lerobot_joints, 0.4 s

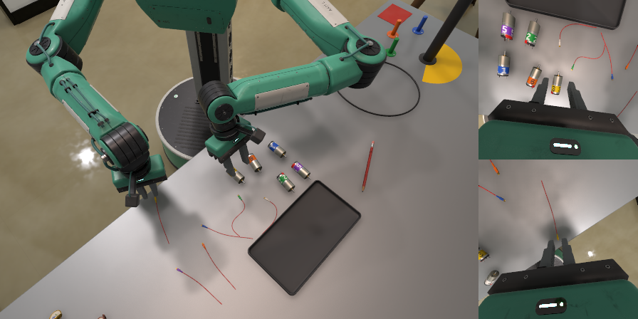R joints 84 3 -76 56 76 -96 25, 722 31 64, 3 0 -100, 45 -89 1, 16. L joints 86 42 -82 103 -108 102 -68, 619 241 78, 16 23 -96, 81 -59 0, 40. Torso joints 509. Camera 1028 307 814, -50 -8 -86, -15 99 0
{"right_j1.pos": 83.9, "right_j2.pos": 2.6, "right_j3.pos": -76.3, "right_j4.pos": 56.2, "right_j5.pos": 75.9, "right_j6.pos": -96.0, "right_j7.pos": 25.2, "right_grip.pos": 14, "left_j1.pos": 85.6, "left_j2.pos": 41.8, "left_j3.pos": -82.4, "left_j4.pos": 102.5, "left_j5.pos": -107.8, "left_j6.pos": 101.9, "left_j7.pos": -68.1, "left_grip.pos": 36, "t1.pos": 508.9}

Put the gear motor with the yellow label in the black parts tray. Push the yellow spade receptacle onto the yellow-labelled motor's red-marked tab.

{"right_j1.pos": 83.1, "right_j2.pos": 2.5, "right_j3.pos": -76.6, "right_j4.pos": 56.2, "right_j5.pos": 75.4, "right_j6.pos": -95.4, "right_j7.pos": 25.3, "right_grip.pos": 14, "left_j1.pos": 84.7, "left_j2.pos": 41.7, "left_j3.pos": -82.9, "left_j4.pos": 102.3, "left_j5.pos": -108.6, "left_j6.pos": 100.9, "left_j7.pos": -68.0, "left_grip.pos": 36, "t1.pos": 508.9}
